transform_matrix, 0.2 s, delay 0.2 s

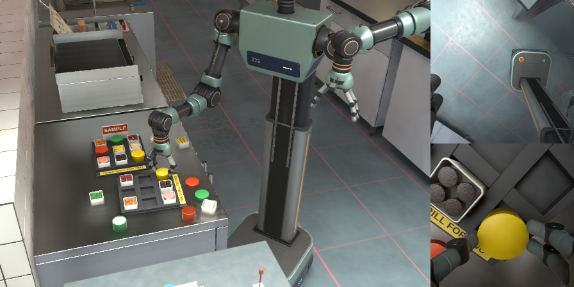R 495 -278 54, 0 0 -100, 3 -100 0, 51, tips 0 -34 146, 12 33 146, -12 33 146. L 314 327 442, 0 0 -100, 0 -100 0, 126, tips 0 75 145, 12 -74 147, -12 -74 147. Base. Camera 1735 737 1226, -71 -44 -55, -53 84 2
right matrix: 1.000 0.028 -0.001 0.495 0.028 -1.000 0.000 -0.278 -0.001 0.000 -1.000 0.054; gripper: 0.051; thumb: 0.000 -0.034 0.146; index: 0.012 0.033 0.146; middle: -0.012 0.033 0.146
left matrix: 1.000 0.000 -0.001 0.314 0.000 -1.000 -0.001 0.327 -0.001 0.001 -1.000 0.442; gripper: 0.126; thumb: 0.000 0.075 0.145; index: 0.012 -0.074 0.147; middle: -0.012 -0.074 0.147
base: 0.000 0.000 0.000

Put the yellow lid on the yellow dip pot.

right matrix: 1.000 0.027 0.000 0.495 0.027 -1.000 0.000 -0.278 0.000 0.000 -1.000 0.058; gripper: 0.057; thumb: 0.000 -0.038 0.146; index: 0.012 0.038 0.146; middle: -0.012 0.037 0.146
left matrix: 1.000 0.000 -0.001 0.314 0.000 -1.000 0.000 0.327 -0.001 0.000 -1.000 0.442
